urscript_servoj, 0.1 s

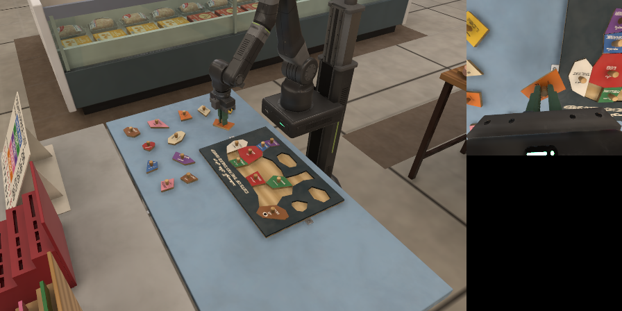R joints -14 31 106 0 43 5, 453 29 83, 0 -1 -100, -16 99 -1, 13. Torso joints 430. Base. Camera 1014 1163 945, -36 -68 -64, -88 48 -1
servoj([-0.2423, 0.5428, 1.8496, -0.0079, 0.7515, 0.0895])
rq_move(224)
set_torso([0.430])
set_base([0.000, 0.000, 0.0000])

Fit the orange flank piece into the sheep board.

servoj([-0.3268, 0.5334, 1.8501, -0.0056, 0.7631, 0.4427])
rq_move(254)
